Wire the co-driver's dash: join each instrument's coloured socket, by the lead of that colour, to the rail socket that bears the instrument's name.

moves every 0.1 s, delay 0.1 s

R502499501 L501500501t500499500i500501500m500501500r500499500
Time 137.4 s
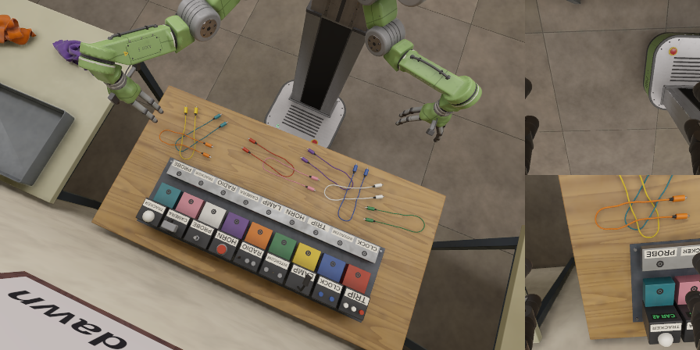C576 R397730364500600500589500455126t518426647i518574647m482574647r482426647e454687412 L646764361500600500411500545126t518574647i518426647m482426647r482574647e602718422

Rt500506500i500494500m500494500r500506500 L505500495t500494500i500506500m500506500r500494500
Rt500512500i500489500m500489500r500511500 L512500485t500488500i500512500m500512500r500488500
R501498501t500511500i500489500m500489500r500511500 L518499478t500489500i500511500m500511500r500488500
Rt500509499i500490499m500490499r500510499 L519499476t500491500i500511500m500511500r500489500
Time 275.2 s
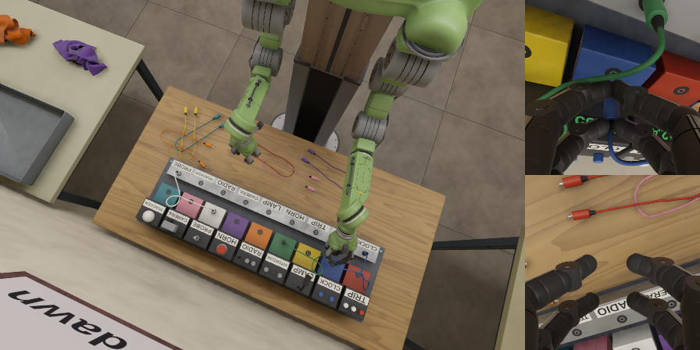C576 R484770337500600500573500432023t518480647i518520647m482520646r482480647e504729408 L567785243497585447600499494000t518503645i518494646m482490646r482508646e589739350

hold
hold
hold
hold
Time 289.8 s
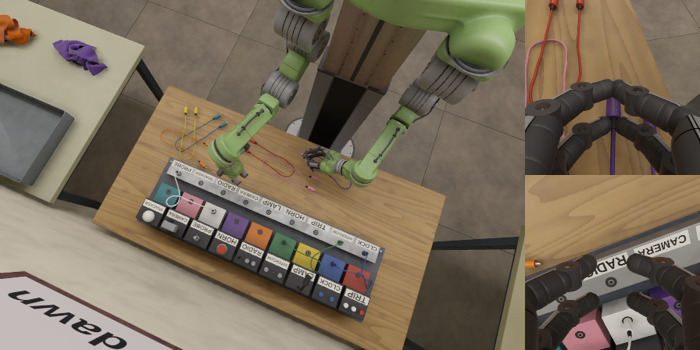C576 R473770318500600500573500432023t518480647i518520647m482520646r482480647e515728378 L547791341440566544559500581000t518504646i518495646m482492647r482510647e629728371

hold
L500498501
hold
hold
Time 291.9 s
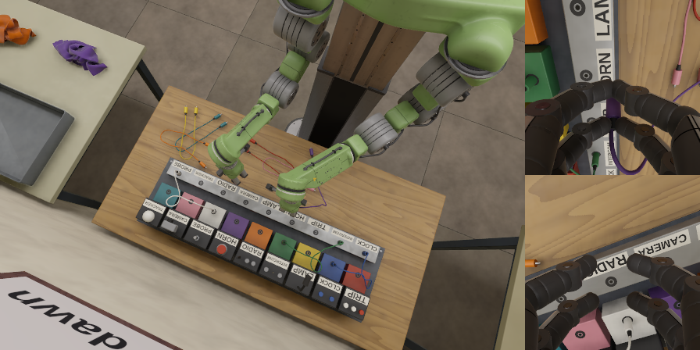C576 R473770317500600500573500432023t518480647i518520647m482520646r482480647e515728378 L526770286514599494544499590000t518504646i518495646m482492647r482510647e582713332

L495532486492497485500
L498531494493498487500
L500525499
L501518500498500498500
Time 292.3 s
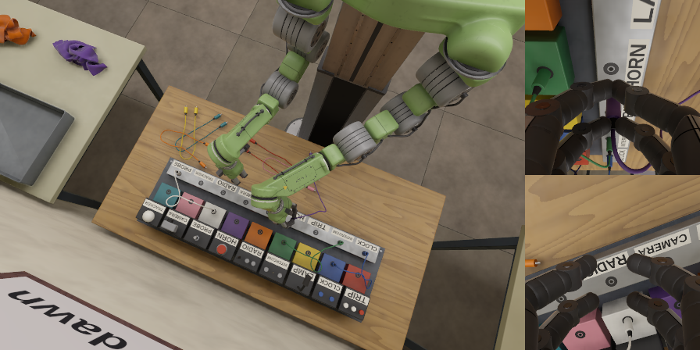C576 R473770317500600500573500432023t518480647i518520647m482520646r482480647e515728378 L524782278537592485540499592000t518504646i518495646m482492647r482510647e567712326

L502510500
hold
hold
hold
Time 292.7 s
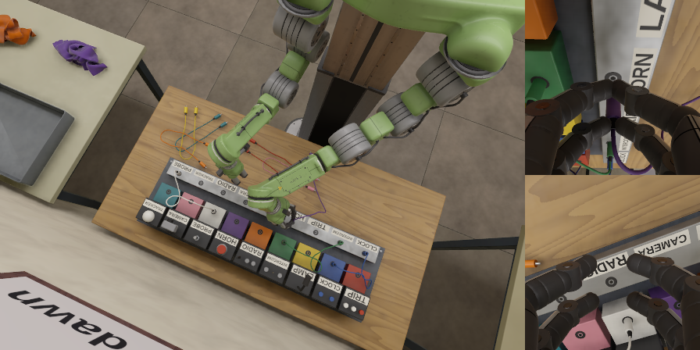C576 R473770317500600500573500432023t518480647i518520647m482520646r482480647e515728378 L524786278539590483539500592000t518504646i518495646m482492647r482510647e565713325

hold
hold
L502500501
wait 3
L503505500
L504511499
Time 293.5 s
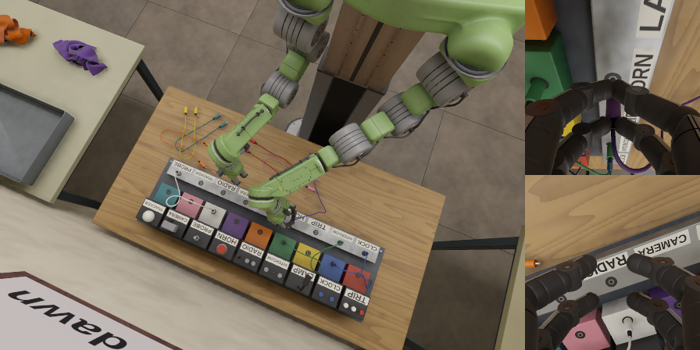C576 R473770317500600500573500432023t518480647i518520647m482520646r482480647e515728378 L524787278539591483540500592000t518504646i518495646m482492647r482510647e565713325

L503512499
L501509500
L501508501
L502508501
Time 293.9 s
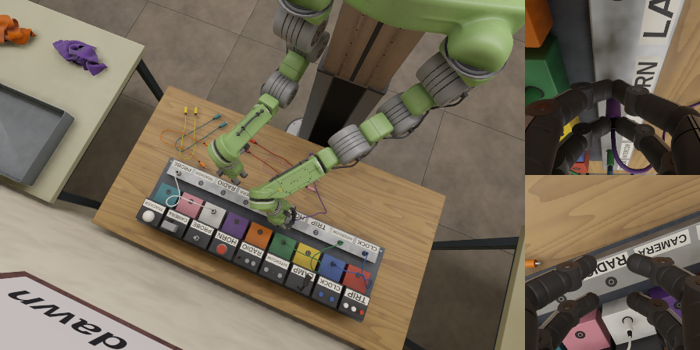C576 R473770317500600500573500432023t518480647i518520647m482520646r482480647e515728378 L524791277539590483539500592000t518504646i518495646m482492647r482510647e565715325

L501505501
L502503501
hold
hold
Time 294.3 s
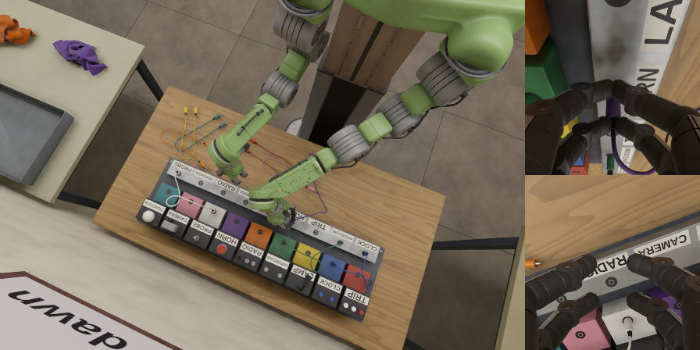C576 R473770318500600500573500432023t518480647i518520647m482520646r482480647e515728378 L524793278539590483540500592000t518504646i518495646m482492647r482510647e564715325

hold
L502504501
L501507501
L501509501
